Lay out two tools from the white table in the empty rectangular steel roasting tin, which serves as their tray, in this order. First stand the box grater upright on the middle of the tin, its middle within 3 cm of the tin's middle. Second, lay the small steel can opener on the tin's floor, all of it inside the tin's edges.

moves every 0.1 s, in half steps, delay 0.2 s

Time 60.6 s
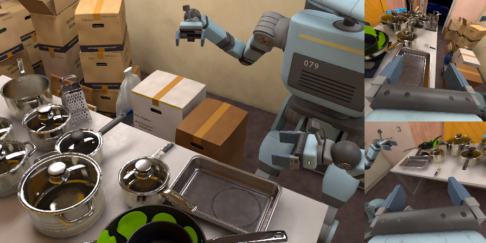C538 R505665589492521402400502508094e582718662 L567674439411521540541500591094e696711411

hold
R493500496500504504500
R481500490499510511500
R467498480496518516500
R453498473495526522500
R441500466494530528500
R435500461493534530500
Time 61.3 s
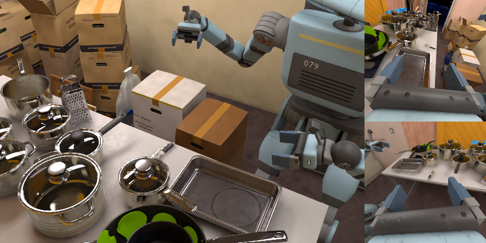C538 R497664584474515405404488524094e580721658 L567674439411521540541500591094e696711411

R429500455490536531500
R424500450488536530500
R417502447488536530500
R412502444488534527500
R408502444489532521500e438538426
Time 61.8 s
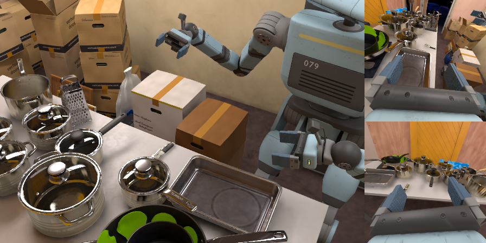C538 R478664572445496416421468553094e572730648 L567674439411521540541500591094e696711411

R404502446491532516500
R403502452495530509500
R399502459497530501500
R394502468502530492500
R392502474507530483500
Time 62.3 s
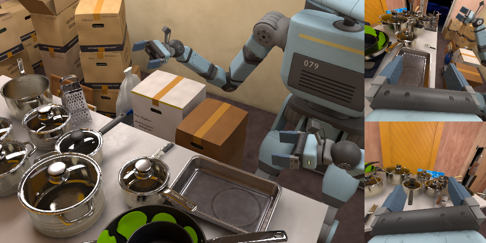C538 R451665558425483436445464575094e553739622 L567674439411521540541500591094e696711411

R391504483510530473500e414494368
R394504491513528464500e413480349
R403506495512522457500e413462367
R412508498509516453500e415446393
R418510504508512452500e418436420
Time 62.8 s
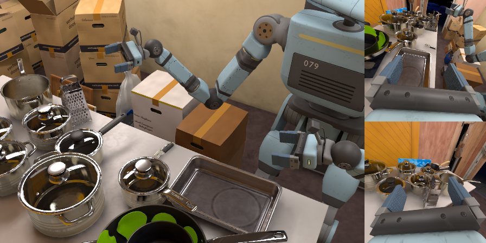C538 R422666554410511457456469584094e529735586 L567674439411521540541500591094e696711411

R425510505508508452500e422428429
R430514503506504451500e426424447
R435516503504500450500e427422475
R436522504503498452500e432422495
R439528504502496454500
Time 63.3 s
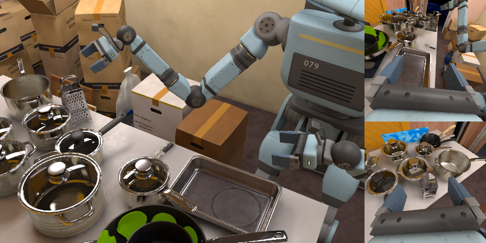C538 R402669554423552464450485585094e508716570 L567674439411521540541500591094e696711411

R448536499500496462500
R458542493501498473500
R473534495501500485500
R489514499
hold
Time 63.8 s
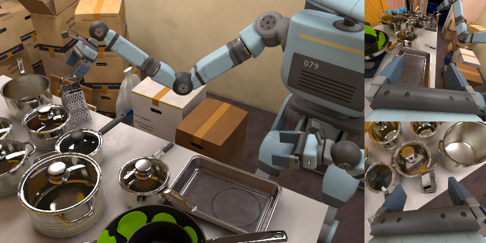C538 R389679554443573463446500584094e498701570 L566674439411521540541500591094e696711411

hold
R499504497500498500470
R489516492
R478530486
R473536483
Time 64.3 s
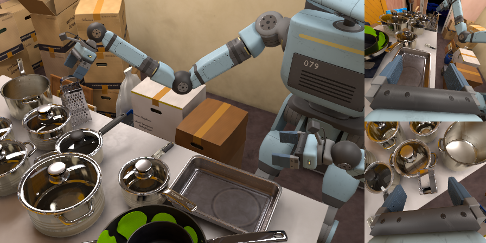C538 R387681552443573463445500584079e497701570 L567674439411521540541500591094e696711411

R475536484
R480528487
R485520490
hold
R498502499
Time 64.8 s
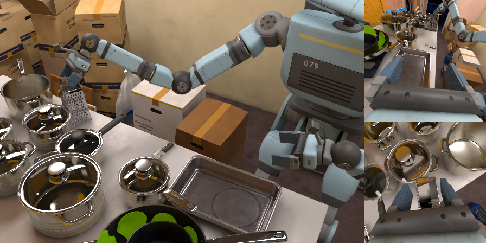C538 R381689549443573463445500584064e497700568 L567674439411521540541500591094e696711411

R500500500
hold
R500500500500500500460
R500500500500500500460
R500500500500500500460
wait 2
R500500500500500500460
R500500500500500500471
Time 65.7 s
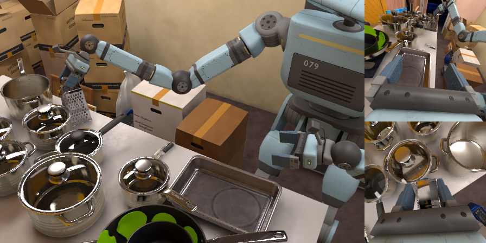C538 R381689549443573463445500584021e497700568 L567674439411521540541500591094e696711411

hold
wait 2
R505482507
R514460517500498500500
R523434526499492502500e490486519
R531418530499484502500
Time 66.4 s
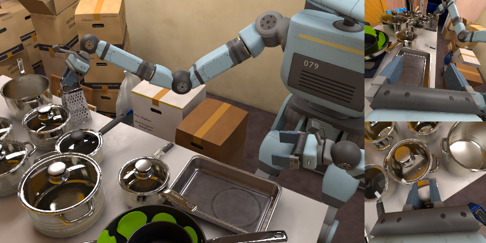C538 R382686550443574463445500583021e496699568 L566674439411521540541500591094e696711411

R540408531500478500500
R548408526500472500500
R556416514499468502500
R564428503499464502500
R570444488500462500500
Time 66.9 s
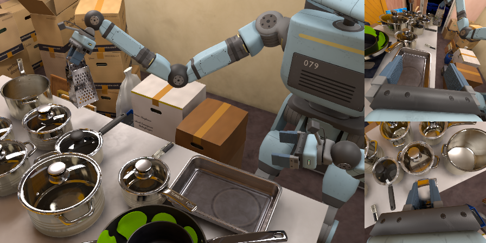C538 R392664557452573452430500571021e492692573 L566674439411521540541500591094e696711412

R570458476500462500500
R572474464499462502500e504510502
R576486455499462502500e508526545
R582498444500462500500e511530565
R586506437500462500500e513528557
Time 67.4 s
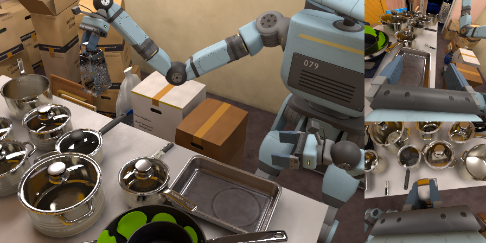C538 R412652551471573438410500543021e493694576 L566674439411521540541500591094e696711411

R589508432502462501500e512526541
R591510428502462501500e511522526
R589510427500464500500e508514532
R588508429500464500500e505504541
R587508431500466500500e500494546
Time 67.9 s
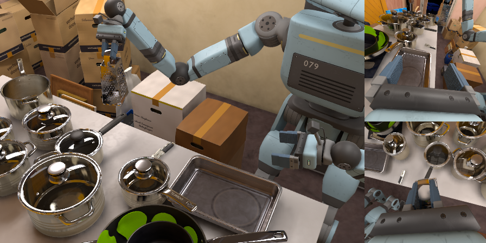C538 R436654533494573432400500509021e496700587 L566674439411521540541500591094e696711411

R586508428500468500500e497486548
R585510426500472500500e492478544
R585510426500474500500e489470537
R584510427500478500500e487468525
R582508428500484500500e491486491
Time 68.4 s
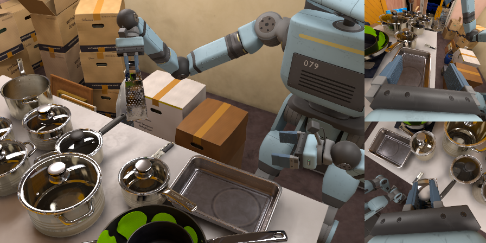C538 R459657512514573433402500479021e495696598 L567674439411521540541500591094e696711411

R581510425500488500500e497506460
R578510422500492500500
R578508422500492500500
R577506424498492499500
R577508424500492500500
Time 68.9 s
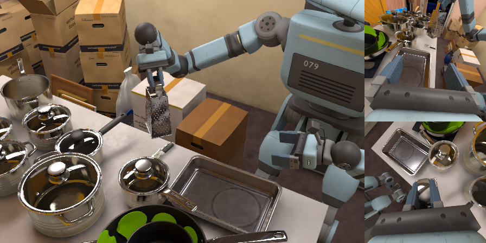C538 R482660492522573436406499467021e494696588 L566674439411521540541500591094e696711411

R576508423500490500500
R577508421500490500500
R575508420500492500500
R574506422498492499500
R574508422498490499500
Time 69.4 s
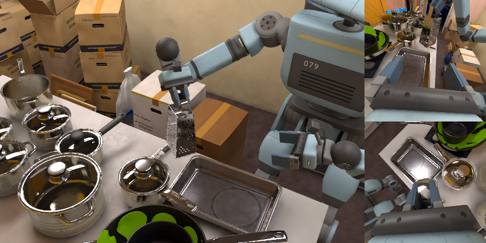C538 R503663470528573438409499459021e496699568 L566674439411521540541500591094e696711411

R572510421500490500500e530508419
R570512420500492500500e539514414
R569518422501494498500e539514423
R568528425501494498500
R557542435500494500500
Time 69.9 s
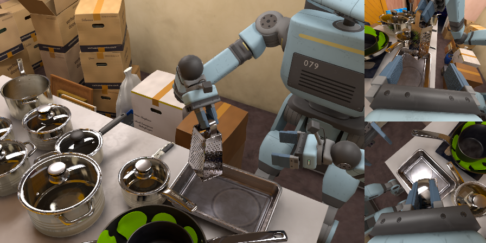C538 R525667445533573440413500451021e505702546 L567674439411521540541500591094e696711411

R545554449500496500500
R526552469500498500500
R509544487
R503526499
hold
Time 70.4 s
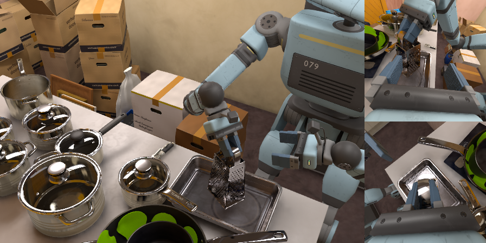C538 R536679433535573442415500448021e512707539 L567674439411521540541500591094e696711411

hold
R500498500
R500500500
R500510500
R501520503
R503522504
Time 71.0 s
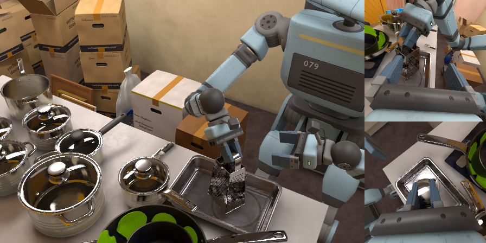C538 R536682433535573442415500448021e513708540 L567674439411521540541500591094e696711411

R501518503
R500514500
R500510500
R500506500
hold
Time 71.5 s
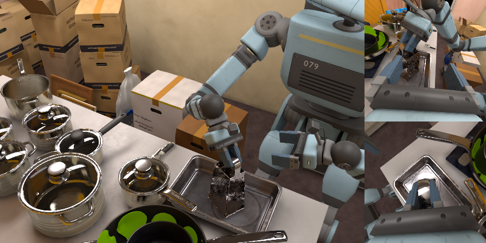C538 R536688433535573442415500448021e514711542 L567674439411521540541500591094e696711411

hold
R500500500500500500523
hold
hold
hold
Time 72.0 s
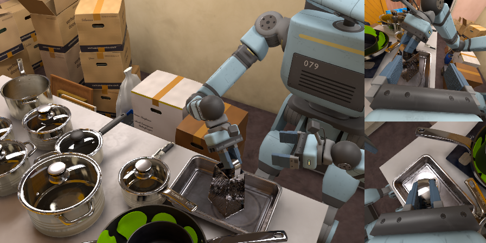C538 R536688433535573442415500448031e514711542 L567674439411521540541500591094e696711411

hold
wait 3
R495484509500500500530
R489466521
R481448531
R474440540
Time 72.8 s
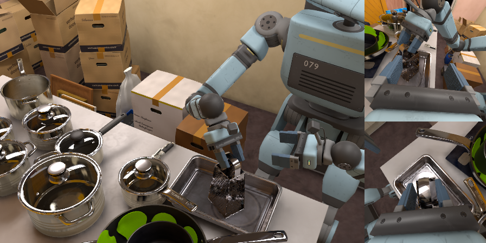C538 R535684435535573442415500448054e513710542 L567674439411521540541500591094e696711411

R459454555501506498500
R447482569501514498500
R441516573503524499500e477512581
R439538567504530500500
R445548561504534500500
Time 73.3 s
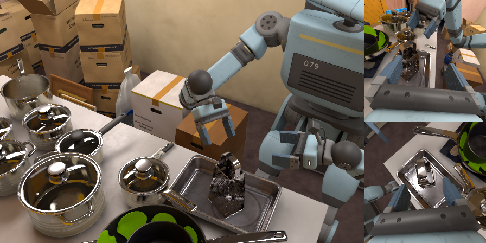C538 R523677451529573439409501458074e506708555 L567674439411521540541500591094e696711411

R449546557502534501500e520544565
R451542553502534501500e556572528
R452540551504534500500e577580505
R453542550505536498500e578572499
R453542550504536500500e571560504
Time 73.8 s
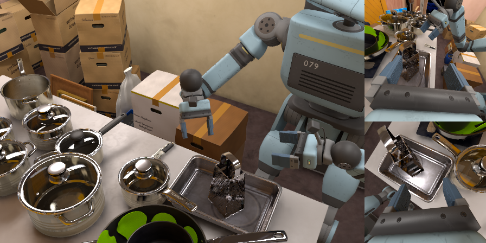C538 R508689467508575435401502489074e515723569 L567674439411521540541500591094e696711411

R449546557504534500500e557548521
R444552563504532500500e548538537
R440556565504532500500e547536539
R441556564504534500500e549534531
R445554557504536500500e553532519
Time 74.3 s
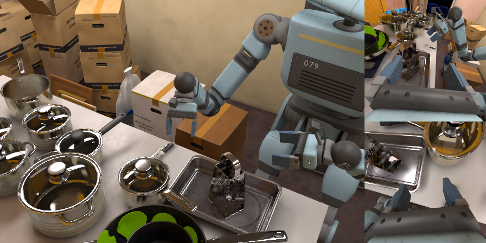C538 R493702484488577438402502521074e531736576 L567674439411521540541500591094e696711411

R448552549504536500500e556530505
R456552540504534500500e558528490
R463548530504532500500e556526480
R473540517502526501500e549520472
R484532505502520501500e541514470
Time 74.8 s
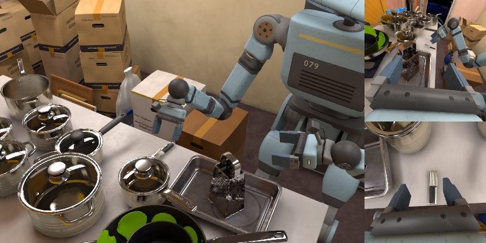C538 R480716497469580448415501552074e546744577 L567674439411521540541500591094e696711411

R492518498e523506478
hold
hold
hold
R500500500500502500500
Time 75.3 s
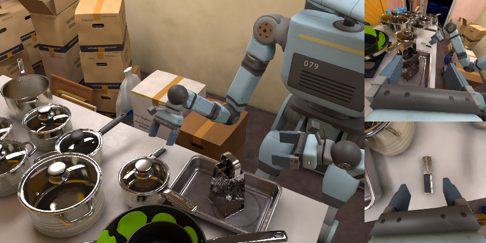C538 R477720498464580451420500559074e551746573 L567674439411521540541500591094e696711411

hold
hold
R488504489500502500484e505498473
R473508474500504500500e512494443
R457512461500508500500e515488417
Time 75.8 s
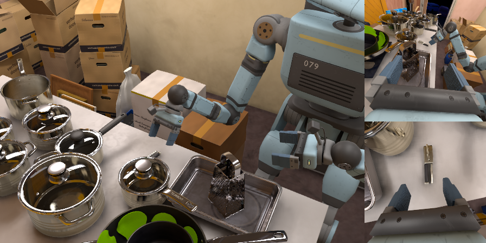C538 R476720497464580452420500561069e552746570 L567674439411521540541500591094e696711411

R446514453500514500500e515482404
R446522453502514501500e517478405
R453532457502510501500e520478416
R467534469e525482436
R482532483e526488455
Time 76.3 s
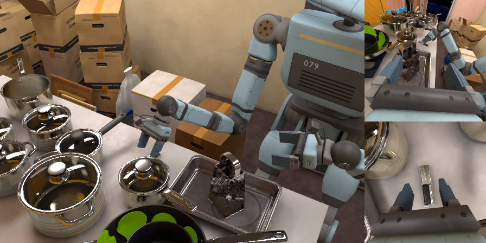C538 R463726485460580456427500568058e557741546 L567674439411521540541500591094e696711411

R490528493e522494471
R494522494e515496481
R497510496e508498489
hold
R500500500
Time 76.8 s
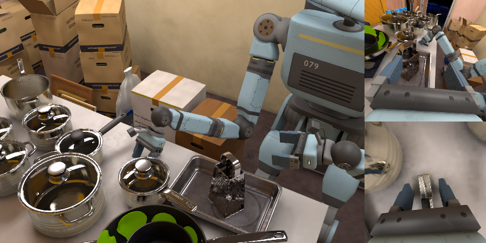C538 R460733482459580456427500568058e562739538 L567674439411521540541500591094e696711411

hold
R500500500500500500460
R500500500500500500460
R500500500500500500460
R500500500500500500460
R500500500500500500490
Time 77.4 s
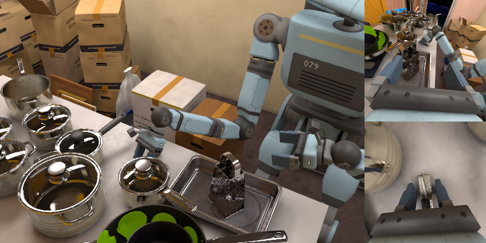C538 R460733482459580456427500568028e562739538 L567674439411521540541500591094e696711411

R500500500500500500490
R500500500500500500490
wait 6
R500480500
R500456500
R501430498500496500500
R501412498500494500500e482466454
R504398497500492500500e479458446
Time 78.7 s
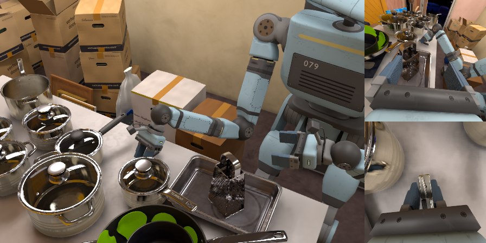C538 R460726482459580456427500568027e559737536 L567674439411521540541500591094e696711411

R510394494500490500500e469460456
R521396486500488500500e467464464
R534404475500486500500e476466464
R554424459500484500500e496472466
R572448446500482500500e518482467
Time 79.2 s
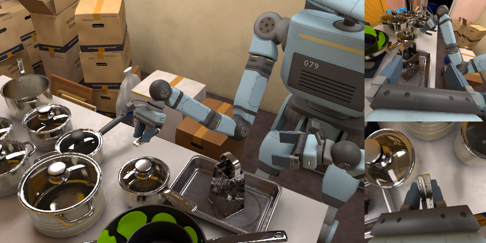C538 R465696479464580452420500559027e552726523 L566674439411521540541500591094e696711411

R582474440500482500500e539494473
R586498437500484500500e549506485
R586520437500486500500e552518501
R585532439498488499500e556522505
R579544442498490499500e546528520
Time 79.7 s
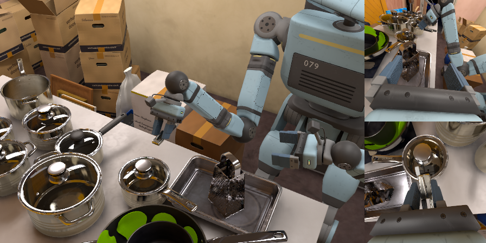C538 R485690464471580447412500547027e562726518 L567674439411521540541500591094e696711411

R574558447500492500500e524538545
R562576456500494500500e523542551
R548586465e522540553
R534590475e516536554
R522588485500498500500e517530548
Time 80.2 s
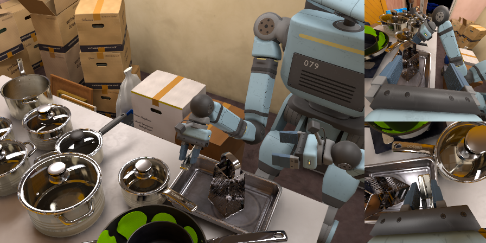C538 R505706449475580445409500541027e571736529 L567674439411521540541500591094e696711411

R510572494e505524541
R504552497e499516531
R500528500
hold
hold
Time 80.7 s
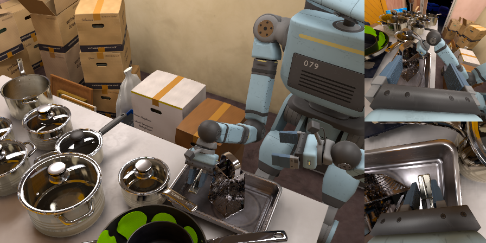C538 R509726446476580445408500540027e573741538 L567674439411521540541500591094e696711411

hold
R499510502501500498500
R501522503
R501524503
R500518500
